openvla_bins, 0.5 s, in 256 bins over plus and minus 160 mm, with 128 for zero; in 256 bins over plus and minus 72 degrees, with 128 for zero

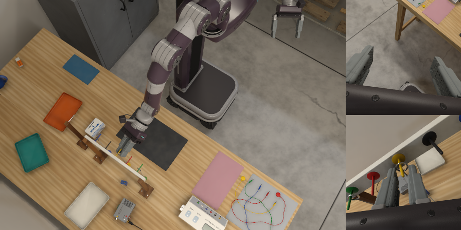R -212 154 1303, -54 83 11, -64 -50 58, 19. L 485 -346 1357, -1 93 38, -100 -2 2, 94. Base. Camera 1554, -1 -34 -94

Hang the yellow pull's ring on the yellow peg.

128 128 128 128 128 128 98 128 128 128 128 128 128 255 128 128 128
